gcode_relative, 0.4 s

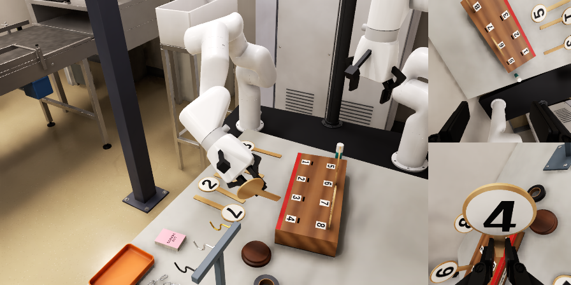R 682 -33 988, 21 83 -52, 47 -55 -69, 17. L 383 170 1158, 1 -2 -100, -43 -90 1, 89. Camera 1354 257 1628, -71 -43 -56, -48 87 -6

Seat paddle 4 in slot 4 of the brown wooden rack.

T1 G91 G1 X-7.4 Y25.1 Z7.8 A-0.7 B-11.6 C11.4 S0.1
